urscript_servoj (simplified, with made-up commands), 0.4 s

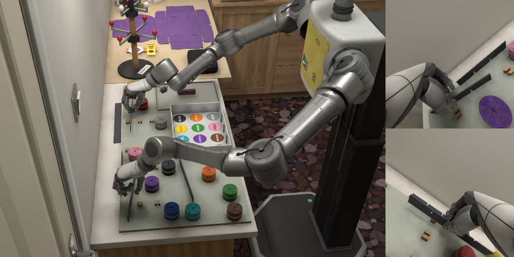R joints 42 38 -53 83 13 -53 63, 785 -223 60, 22 0 -98, 98 -1 22, 0, tips 17 44 134, 25 58 135, 7 58 135, -11 44 65. L joints 56 46 -69 79 44 -48 51, 789 256 64, 0 0 -100, -99 11 0, 23, tips 15 -31 134, 25 -69 135, 6 -69 136, -11 -43 72. Torso joints 790. Base. Camera 698 1384 1217, -8 -78 -62, -99 10 0
right: servoj([0.7316, 0.6618, -0.9331, 1.4547, 0.2276, -0.9224, 1.0955])
right: rq_move(255)
right: set_thumb([0.017, 0.044, 0.134])
right: set_index([0.025, 0.058, 0.135])
right: set_middle([0.007, 0.058, 0.135])
right: set_ring([-0.011, 0.044, 0.065])
left: servoj([0.9718, 0.8048, -1.2003, 1.3805, 0.7621, -0.8336, 0.8970])
left: rq_move(199)
left: set_thumb([0.015, -0.031, 0.134])
left: set_index([0.025, -0.069, 0.135])
left: set_middle([0.006, -0.069, 0.136])
left: set_ring([-0.011, -0.043, 0.072])
set_torso([0.790])
set_base([0.000, 0.000, 0.0000])

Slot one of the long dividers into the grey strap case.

right: servoj([0.7176, 0.7041, -0.9163, 1.7237, 0.2494, -1.1612, 1.1134])
right: set_thumb([0.019, 0.060, 0.128])
right: set_index([0.024, 0.051, 0.133])
right: set_middle([0.006, 0.052, 0.131])
right: set_ring([-0.011, 0.045, 0.061])
left: servoj([0.9707, 0.8057, -1.2001, 1.3823, 0.7606, -0.8339, 0.8982])
left: rq_move(207)
left: set_thumb([0.015, -0.032, 0.134])
left: set_index([0.025, -0.068, 0.135])
left: set_middle([0.006, -0.068, 0.135])
left: set_ring([-0.011, -0.044, 0.071])
set_base([0.000, 0.000, -0.0004])
